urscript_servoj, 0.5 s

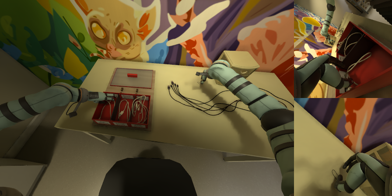R joints 57 52 -40 72 58 -74 72, 670 -353 25, -1 0 -100, 94 -34 -1, 12, tips 14 22 91, 14 57 92, 5 37 62. L joints 33 79 -35 120 98 -40 -33, 468 235 69, 33 -5 -94, -24 96 -13, 47, tips 17 -20 105, 18 -73 106, 3 -86 105. Torso joints 172. Base. Head 2 44. Camera 187 3 534, 55 2 -84, 3 -100 -1
servoj([0.9935, 0.9034, -0.7006, 1.2602, 1.0180, -1.2953, 1.2507]) # right
rq_move(217) # right
set_thumb([0.014, 0.022, 0.091]) # right
set_index([0.014, 0.057, 0.092]) # right
set_middle([0.005, 0.037, 0.062]) # right
servoj([0.5721, 1.3854, -0.6194, 2.0959, 1.7021, -0.6973, -0.5803]) # left
rq_move(107) # left
set_thumb([0.017, -0.020, 0.105]) # left
set_index([0.018, -0.073, 0.106]) # left
set_middle([0.003, -0.086, 0.105]) # left
set_torso([0.172])
set_base([0.000, 0.000, 0.0000])
set_head([0.0281, 0.7683])

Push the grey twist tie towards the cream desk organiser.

rq_move(216) # right
set_index([0.015, 0.057, 0.092]) # right
servoj([0.6157, 1.4524, -0.5842, 2.1388, 1.7781, -0.7320, -0.5357]) # left
rq_move(108) # left
set_thumb([0.017, -0.020, 0.104]) # left
set_index([0.018, -0.072, 0.106]) # left
set_base([0.000, 0.000, -0.0001])
set_head([0.0256, 0.7659])
